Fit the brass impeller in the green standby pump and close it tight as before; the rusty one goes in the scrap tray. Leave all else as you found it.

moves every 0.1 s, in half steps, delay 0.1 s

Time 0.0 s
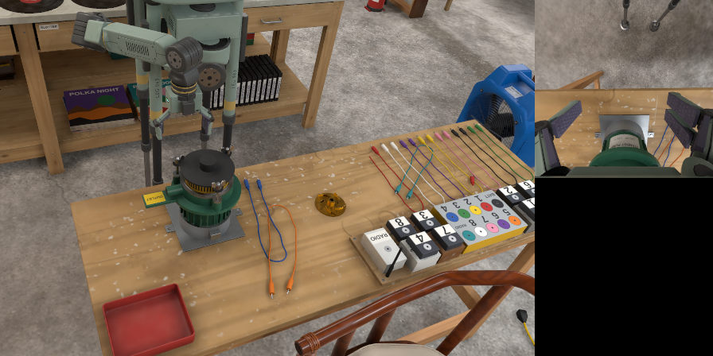C543 R468714510500600500592500540120e398674562

hold
R500494500
R500480500e500482500
R500464500e500464500
R500450500e500452500
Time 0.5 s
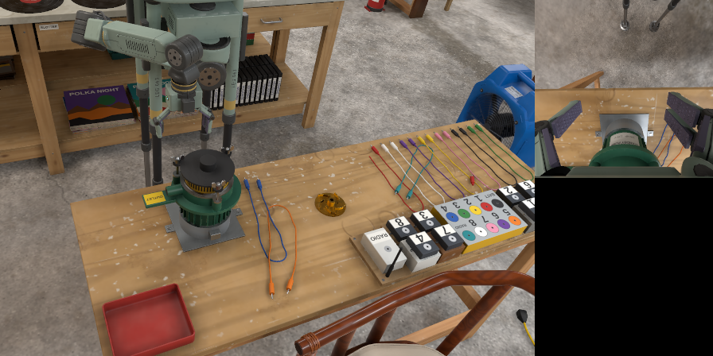C543 R468709510500600500592500540120e398670562

R500450500e500454500
R500452500e500454500
R500458500e500456500
R500470500e498462501
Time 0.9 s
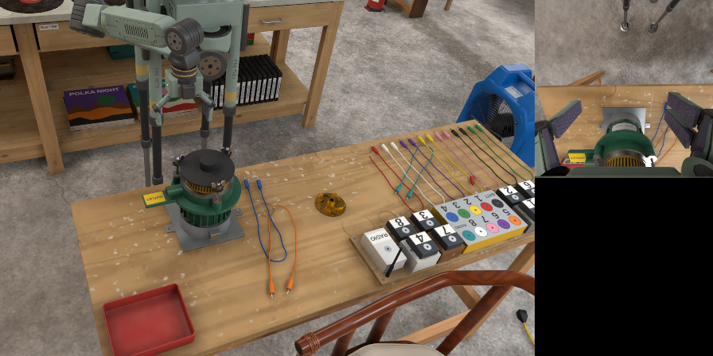C543 R468699510500600500592500540120e398660562

R500488500
hold
hold
hold
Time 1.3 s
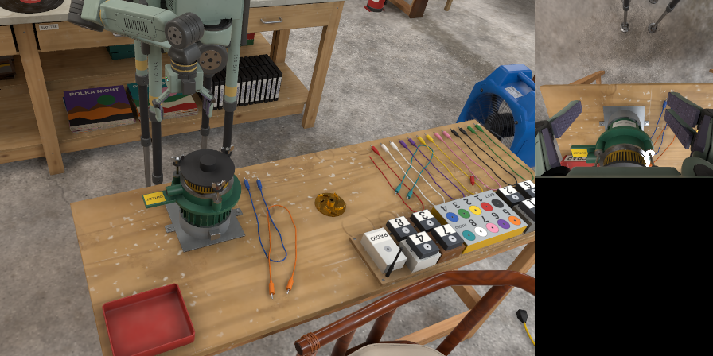C543 R468698510500600500592500540120e397658562

hold
R521488505500532500460e510480494
R543478511502564499460e519474478
R562468517500588500460e525486452
R569466519500598500460e528494438
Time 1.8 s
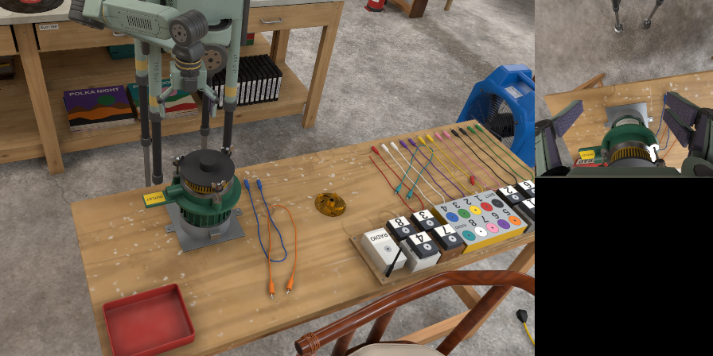C543 R472696511500600500598500519114e399655561

R573464517500606500460e534500427
R571464518502608499460e540494431
R567466517502602499460e542494435
R560470516502590499460e542492441
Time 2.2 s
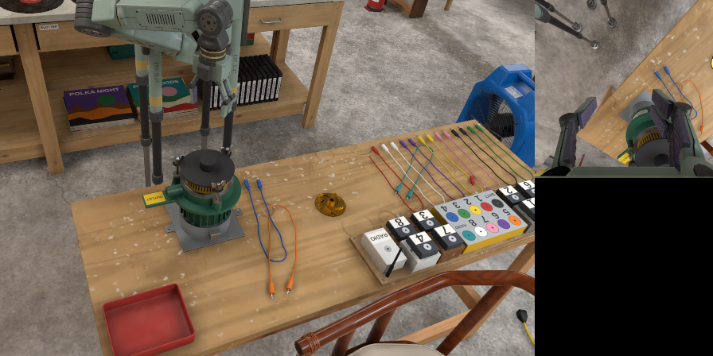C543 R486689515500600500587500450080e406654547

R543480511500562500467e531496458
R521490505499532498500e516502479
hold
R498500501
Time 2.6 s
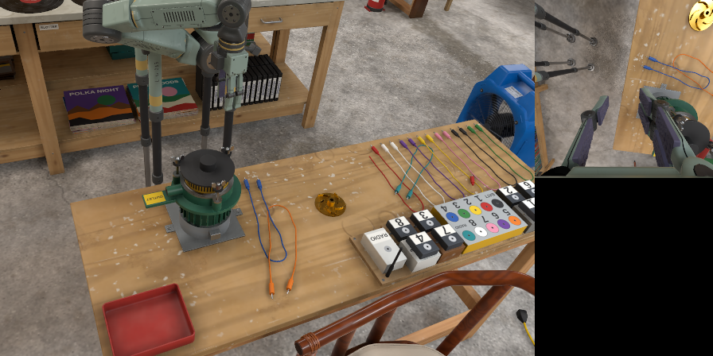C543 R496684517500600500555500417043e413653538

hold
Re502508493
Re505522479
hold
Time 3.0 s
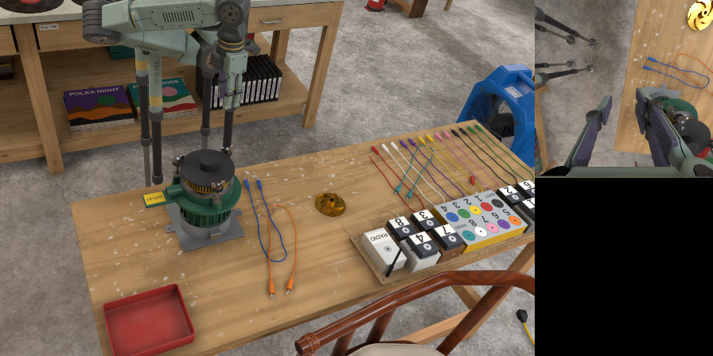C543 R495684517500600500555500416038e413655537

Re502512489
hold
hold
hold
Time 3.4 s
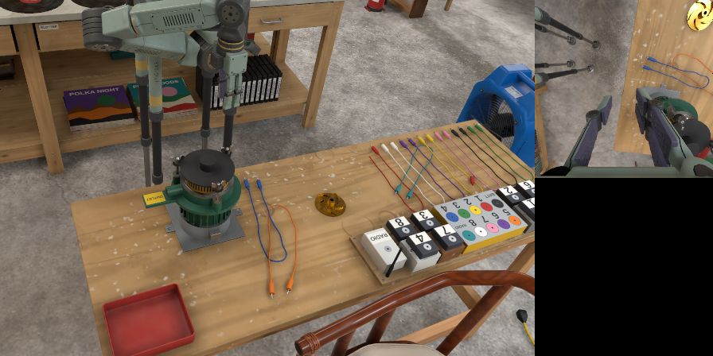C543 R495684517501600500555500416038e413657535

B506498500
B519493501
B534487503
B547482504
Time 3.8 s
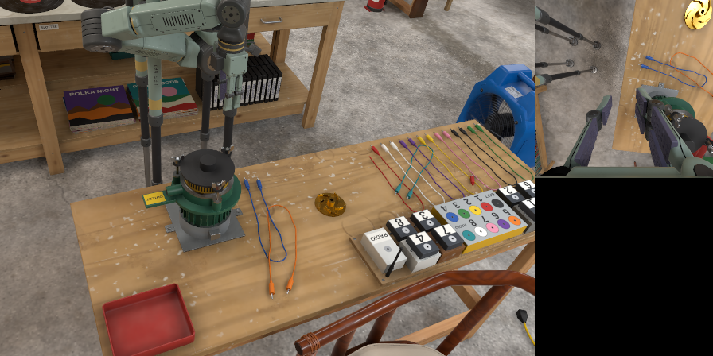C543 R496683513501600499555499416038e413657532

B553480504
B556479504
B550481503
B540485503
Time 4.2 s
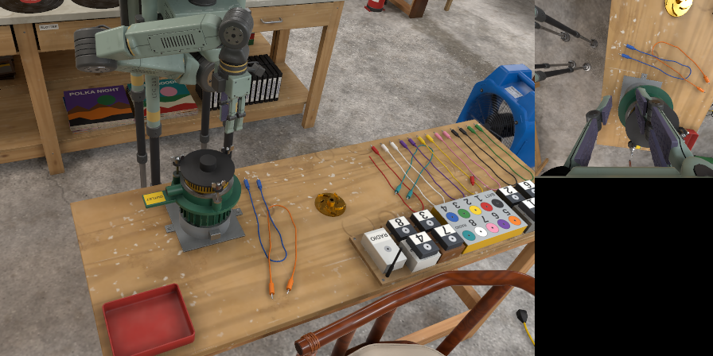C543 R499684487500600500556500417038e416657504

B526490502
B511496501
hold
hold
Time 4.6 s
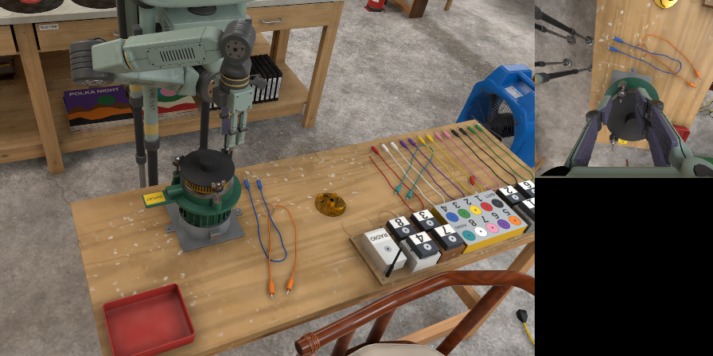C543 R500684480500600500556500417038e417657497

hold
hold
hold
R500502500
R499514498
